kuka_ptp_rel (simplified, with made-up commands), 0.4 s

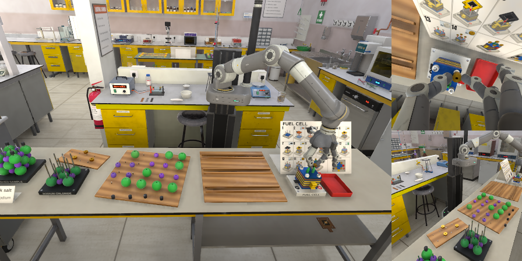R joints -48 59 -7 62 -12 70 -94, 570 491 134, 0 0 -100, -42 91 0, 19, tips 0 -22 176, 30 97 176, 0 20 178, -30 95 177. Torso joints 872. Base. Camera 1501 31 775, -86 -13 -49, -16 99 3

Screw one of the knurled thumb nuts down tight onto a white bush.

PTP_REL {A1 0.03, A2 0.34, A3 0.06, A4 -0.12, A5 0.06, A6 -0.27, A7 0.11}
GRIP(3.7)
